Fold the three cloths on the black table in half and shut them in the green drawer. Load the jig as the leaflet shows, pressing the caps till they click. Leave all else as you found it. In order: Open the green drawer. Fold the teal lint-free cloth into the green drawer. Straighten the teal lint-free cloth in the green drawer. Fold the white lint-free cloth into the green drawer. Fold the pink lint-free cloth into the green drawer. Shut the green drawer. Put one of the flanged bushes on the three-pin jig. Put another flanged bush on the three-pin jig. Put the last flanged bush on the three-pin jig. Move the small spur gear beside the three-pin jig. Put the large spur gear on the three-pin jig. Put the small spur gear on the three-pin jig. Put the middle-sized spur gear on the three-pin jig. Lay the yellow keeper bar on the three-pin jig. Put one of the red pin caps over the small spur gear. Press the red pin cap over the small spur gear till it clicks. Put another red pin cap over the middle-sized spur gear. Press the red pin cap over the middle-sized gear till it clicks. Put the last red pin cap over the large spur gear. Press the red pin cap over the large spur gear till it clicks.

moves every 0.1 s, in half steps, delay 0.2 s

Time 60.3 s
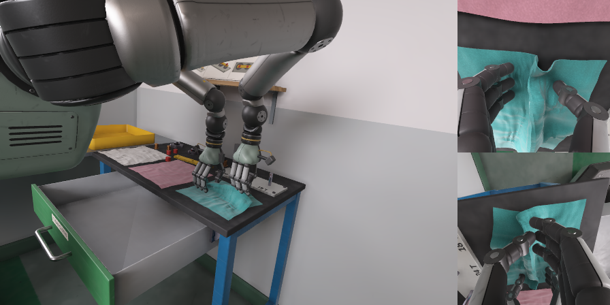C515 R522573425499600499432498427000t500494645i523503647m500508648r477503647e532467359 L493586455499600499568501573056t500538645i523464646m500464646r477464646e428475455

L497506500500500500500
hold
Lt500500501r500500501
L499504498
Rt500501499 Lm500500501
Rm500496498
hold
Rt500502499m500495498 L496506498
Lt500501500r500501500
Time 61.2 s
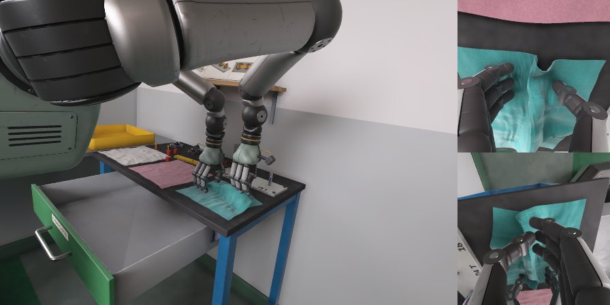C515 R522573425499600499432498427000t500494644i523503647m500508648r477503647e532467359 L493586455500600499568501573055t500537645i523464646m500464647r477464647e428475455

Rr500499499 Lm500500499
Lt500501500
hold
Lt500501500
Ri500499499
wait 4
Lt500502500
hold
Rm500496498
Lm500500501r500501501
Lt500501501
Rt500502499
hold
Lt500497500i500503500m500503500r500504500
Lt500495500i500505500m500505500r500505500
L499504498m500505500
Lt500495500i500505500m500505500r500505500
Lt500495500i500505501m500506500r500505500
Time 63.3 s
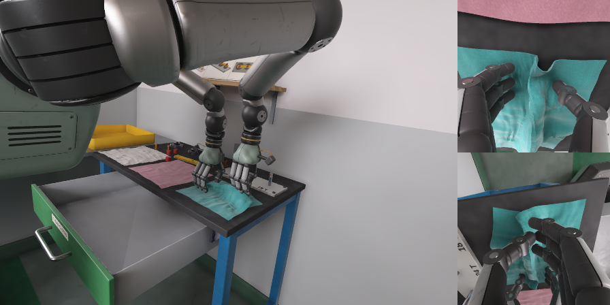C515 R522573425499600499432498427000t500494644i523502646m500508648r477502646e532467359 L493586455500600499568501573054t500537645i523466646m500466647r477464647e428475455

L496506498t500495500m500506500
Lt500494500i500505500m500506500r500506500
Lt500499500i500506500m500506500
L497504500i500506499m500506499r500506499
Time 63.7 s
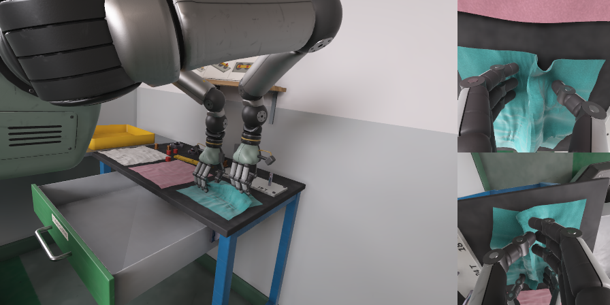C515 R522573425499600499432498427000t500494644i523502646m500508648r477502646e532467359 L493585455500600499568501573049t500536645i523471647m500469647r477466647e428475455

Li500506499m500507499r500506499
L497506500i500506499r500506499
Rt500501499 Li500505500m500505500r500505500
Li500504500m500505500
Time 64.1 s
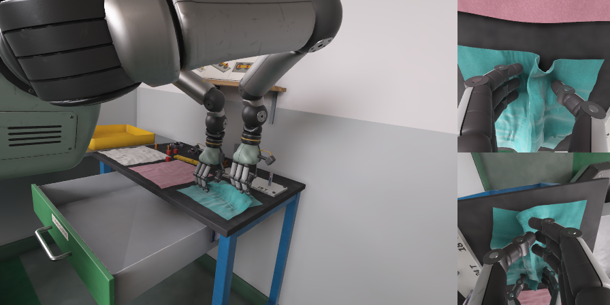C515 R522573425499600499432498427000t500494644i523502646m500508648r477502646e532467359 L493586455500600499568501573043t500535645i523477647m500474647r477471647e428475455

Li500504500m500505500r500504500
Li500504500m500506500r500505500
Li500504500m500501499r500505500
Li500504500r500505500
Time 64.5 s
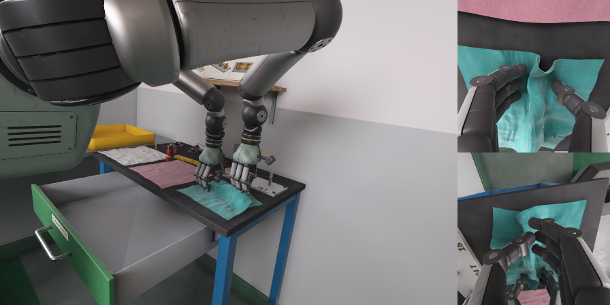C515 R522573425499600499432498427000t500494644i523502646m500508648r477502646e532467359 L493585455500600500568501573041t500535645i523482646m500476647r477476646e428475455

Li500504500r500505500
L497504500i500504500r500505500
Li500504500m500499500
Li500504501r500501500
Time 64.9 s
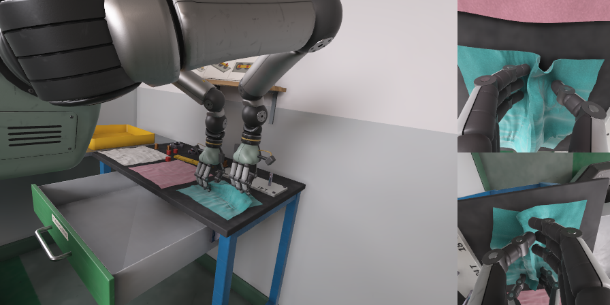C515 R522573425499600499432498427000t500494644i523502646m500508648r477502646e532467359 L493586455500600500568501573040t500535645i523486646m500477646r477479647e428475455

Li500504501
L497506500i500505500
Li500507500
Lt500496499i500503498r500502499
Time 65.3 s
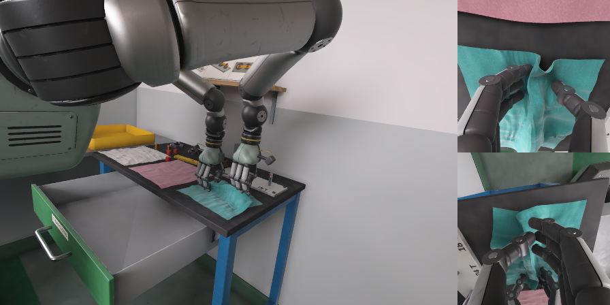C515 R522573425499600499432498427000t500494644i523502646m500508648r477502646e532467359 L493585455500600499568501573041t500535645i523490647m500477646r477479647e428475455

Lt500491498i500505497m500503499r500505498
L498504501t500486497i500507496m500506499r500507498
L497504500t500486497r500507498
Li500505499m500505500
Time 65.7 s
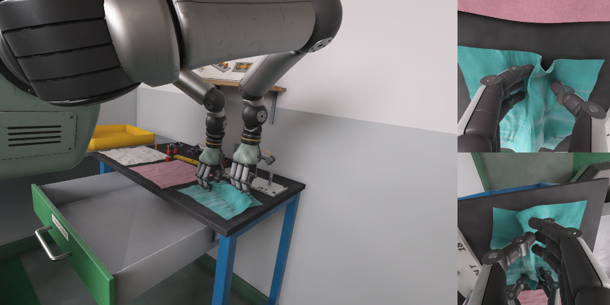C515 R522573425499600499432498427000t500494644i523502646m500508648r477502646e532467359 L493586455499600500568501573038t500533645i523494646m500478646r477481646e428475454

L495504496t500490498i500504499m500505499r500505499
Lt500493499i500504500r500504500
Lt500494499i500504500m500505500r500504500
L498504501t500495499i500504500m500505500r500505500
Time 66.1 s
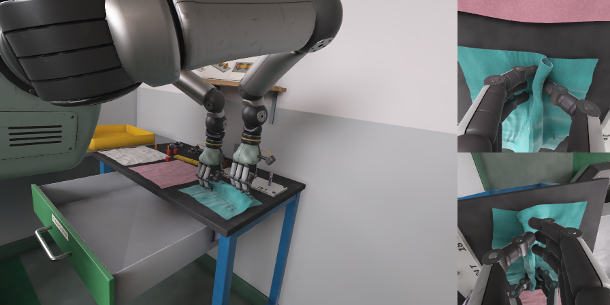C515 R522573425499600499432498427000t500494644i523502646m500508648r477502646e532467359 L493586455499600499568501573020t500521642i523499644m500483645r477488644e428475455

Li500504500m500505500
L498506501t500496499i500504499m500506499r500506499
Li500504499m500506499
Lt500497499m500506499
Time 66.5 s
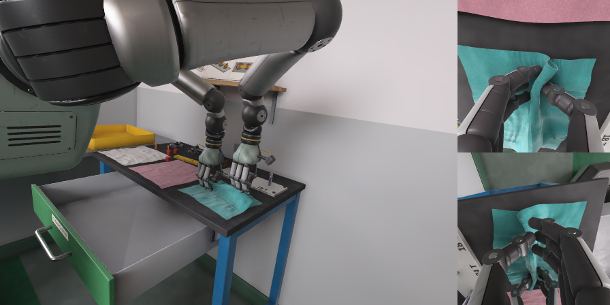C515 R522573425499600499432498427000t500494644i523502646m500508648r477502646e532467359 L493586454499600499568501573013t500516641i523503644m500485645r477490645e428475455

Lt500497500r500505499
hold
Lt500497500m500507499r500503500
hold
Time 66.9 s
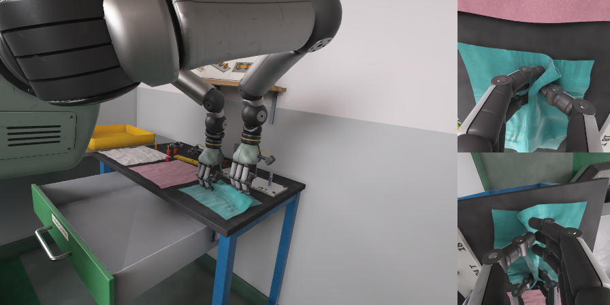C515 R522573425499600499432498427000t500494644i523502646m500508648r477502646e532467359 L492586454499600499568502573010t500514641i523506644m500486645r477495644e428476455

Lt500497499r500502500
Lm500508499r500502500
Lt500497499
hold
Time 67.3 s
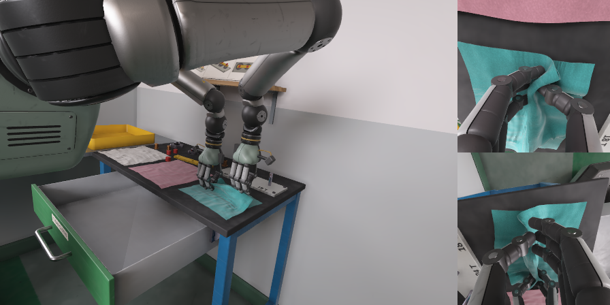C515 R522573425499600499432498427000t500494644i523502646m500508648r477502646e532467359 L492586454499600499568502573009t500513641i523506644m500486645r477497644e428476455

L502506503m500508499
Lr500501500
Lm500509498
Lt500498500r500502500
Rt500497500i500505501m500501499r500505501
Rt500484501i500517502m500513500r500517502
Rt500477501i500523501m500520500r500523501 Lt500498499r500502499
Rt500473500i500526500m500524499r500525500 Lm500510498
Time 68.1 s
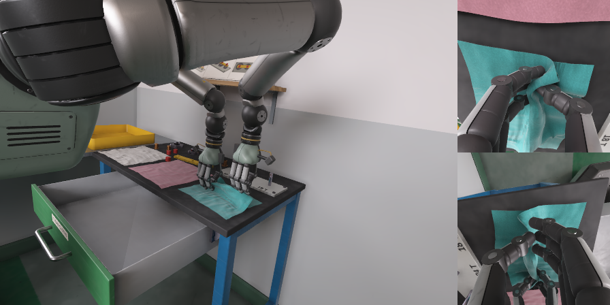C515 R522573425499600499432498427000t500493644i523504646m500509647r477504646e532467359 L492586454499600499568502573007t500511641i523506644m500487646r477498645e428476454

Rt500480500r500519500
Rt500488500
Rt500495500i500505500m500504500r500505500 Lt500498500
hold
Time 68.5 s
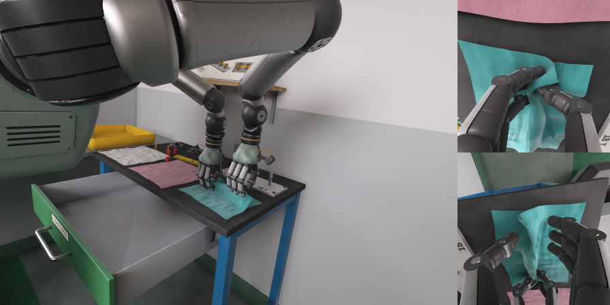C515 R522573425499600499432498427047t500467645i523530647m500531647r477530647e532467359 L492586454499600499568502573006t500510641i523506644m500487646r477499644e428476454

hold
R497500500t500501500m500499500
Lt500498499
Lr500502499
R498498501
hold
R497500502
hold
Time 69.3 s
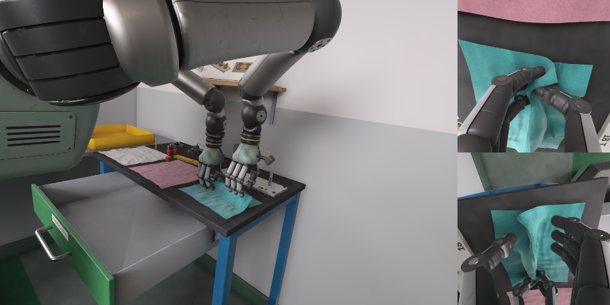C515 R522573425499600499432498427050t500465645i523533647m500533647r477533647e532467360 L492586454499600499568502573005t500509641i523506644m500487646r477499644e428475454

R497500500
R497498500502500499500
hold
hold
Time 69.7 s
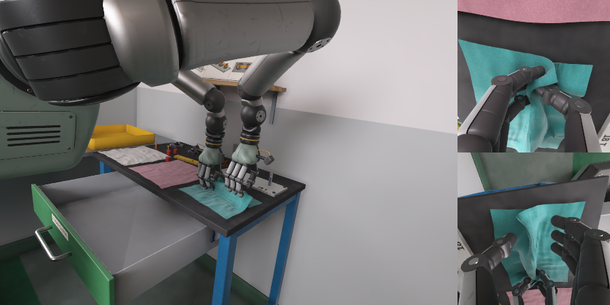C515 R521573425499600499432499427050t500465645i523533647m500533647r477533647e532467360 L492586454499600499568502573005t500509641i523506644m500487646r477499644e428475454

R497500500
hold
R498504501
R500510500
R500520500
R499528498
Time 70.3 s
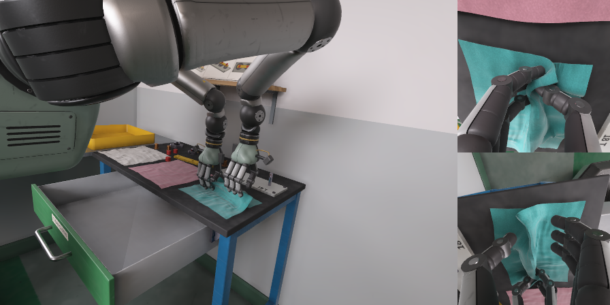C515 R521573425500600499432499427050t500465645i523533647m500533647r477533647e532467360 L492586454499600499568502573005t500509641i523506644m500487646r477499644e428475454

R499534498
R500532500
R498526501
R498518501
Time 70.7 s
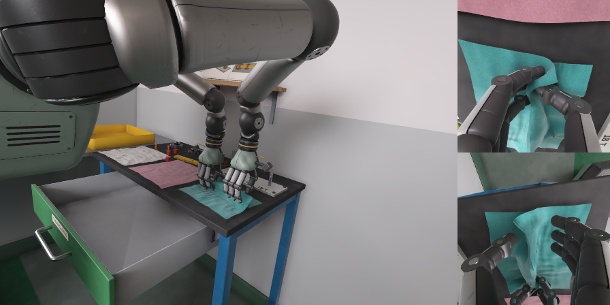C515 R521579425500600499432499427050t500465645i523533647m500533647r477533647e532470361 L492586454499600499568502573005t500509641i523506644m500487646r477499644e428475454

R500510500
hold
hold
Ri500499500r500499500
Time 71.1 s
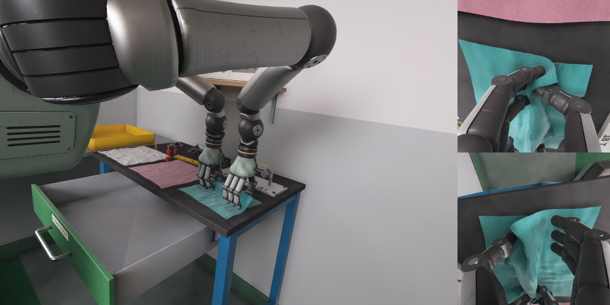C515 R521583425500600499432499427050t500465645i523533647m500533647r477533647e532473362 L492586454499600499568502573005t500509641i523506644m500487646r477499644e428475454

Rt500504500i500496500m500496500r500495500
Rt500505500i500495500m500495500
Rt500505500i500495500m500495500r500494500
Rt500505500i500495500m500495500r500494500
Rt500505500i500495500m500495500r500494500
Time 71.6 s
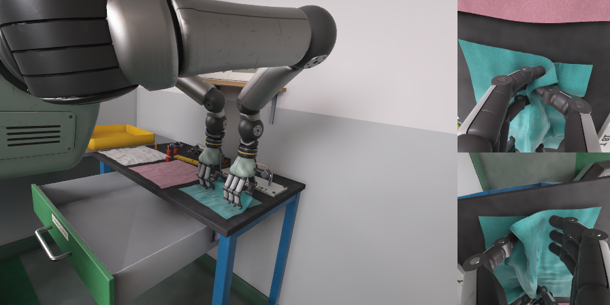C515 R521583425500600499432499427044t500468645i523529647m500530647r477529647e532473362 L492586454499600499568502573005t500509641i523506644m500487646r477500644e428475454

Rt500505500i500495500m500495500r500494500
Rt500505500i500495500m500495500r500494500
Rt500505500i500495500m500495500r500494500
Rt500505500i500495500m500495500r500494500
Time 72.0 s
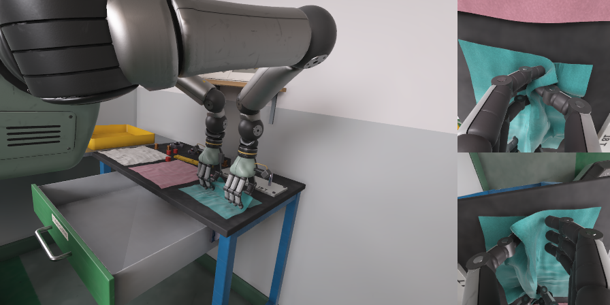C515 R521583425500600499432499427034t500473645i523524647m500524647r477522647e532473362 L492586454499600499568502573005t500509641i523506644m500487646r477500644e428475454

Rt500505500i500495500m500495500r500494500
Rt500505500i500495500m500495500r500494500
Rt500505500i500495500m500495500r500494500
Rt500505500i500495500m500495500r500494500
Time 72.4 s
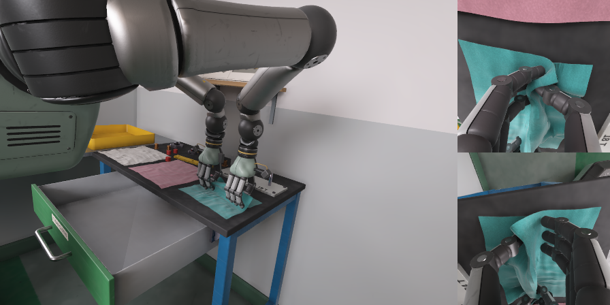C515 R521583425500600499432499427023t500479645i523518647m500519647r477516647e532473362 L492586454499600499568502573005t500509641i523506644m500487646r477500644e428475454

Rt500505500i500495500m500495500r500494500
Rt500505500i500495500m500495500r500494500
Rt500505500i500495500m500495500r500494499
Rt500505500i500495500m500495500r500494499
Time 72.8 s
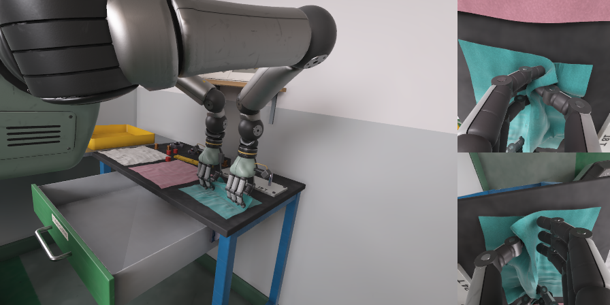C515 R521583425500600499432499427012t500484645i523513647m500513647r477509647e532473362 L492586454499600499568502573005t500509641i523506644m500487646r477500644e428475454

Rt500505500i500495500m500495500r500494500
Rt500505500i500495500m500495500r500495500
Rt500505500i500494500m500494500
Rt500506500i500494500m500494500
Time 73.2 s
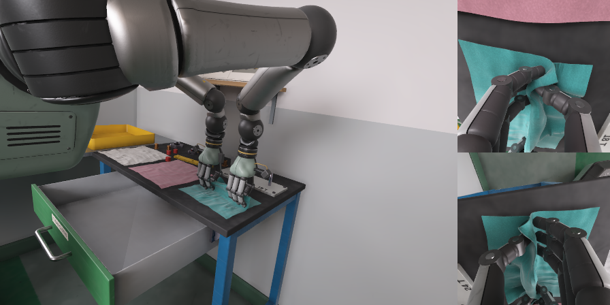C515 R521583425500600499432499427002t500489645i523507647m500508647r477503647e532473362 L492586454499600499568502573005t500509641i523506644m500487646r477500644e428475454

Rt500507499m500493499
Rt500506498i500498499m500495498r500497499
Rt500512495i500495498m500491496r500495498
Rt500516492i500493497m500488495r500492497
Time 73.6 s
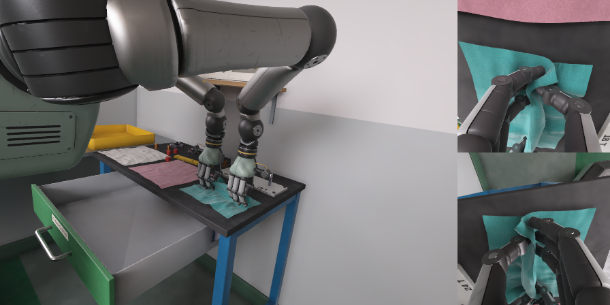C515 R521583425500600499432499427000t500490647i523502647m500507649r477501647e532473362 L492586454499600499568502573005t500509641i523506644m500487646r477500644e428475454

Rt500517492i500494497r500493497
Rt500516492r500494497
hold
hold
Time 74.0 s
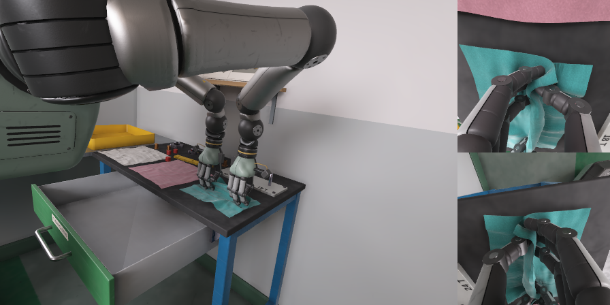C515 R521583425500600499432499427000t500492646i523495644m500508649r477497646e532473362 L492586454499600499568502573005t500509641i523506644m500487646r477500644e428475454

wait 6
R500502500
hold
hold
R500496500 L501504504
R500492500 L501498504
R499484498 L500490503
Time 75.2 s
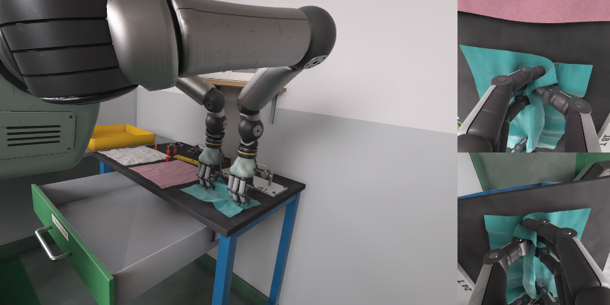C515 R521583425500600499432499427000t500492646i523495644m500508649r477497645e532473362 L492586454499600499568502573005t500509641i523506644m500487646r477500644e428475454

R498478497 L497480500m500506498
R496472498 L496470498
R497472500 L496470498
R499472498 L497470500
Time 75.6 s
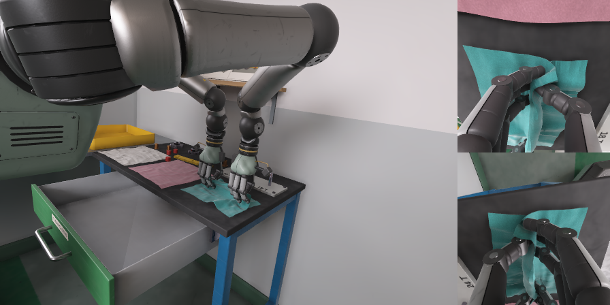C515 R522581425500600499432499427000t500492646i523495644m500508649r477497645e533472361 L493584455499600499568501573000t500510641i523506643m500492646r477500644e428474455

R499474498 L497472500
R499474498 L497472500
R499474498 L497472500
R498472497 L496472498
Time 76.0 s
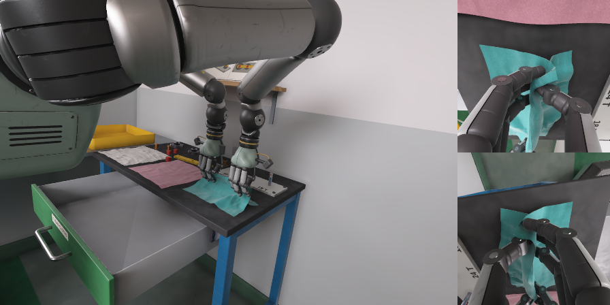C515 R521575425500600499432499427000t500492646i523495644m500508649r477497645e532468360 L493578455499600499568501573000t500510641i523506643m500492646r477500644e426470455

R498472497e494482499 L495472496
R496474495 L494472495
R495474494 L492472496
R495474494 L491474494
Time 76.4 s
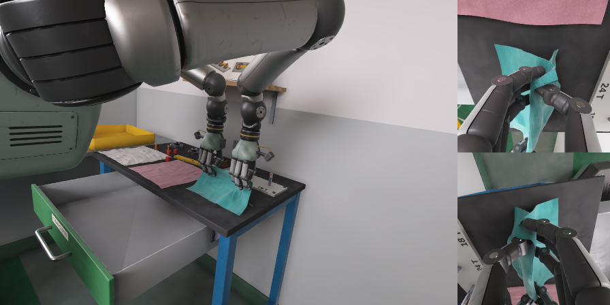C515 R521570425500600499432499427000t500492646i523495644m500508649r477497645e532465358 L493572454499600499568501573000t500510641i523506643m500492646r477500644e425466455

R494474492 L490472493
R494474492 L490474493
R496472491 L488474491
R494474489 L486474491
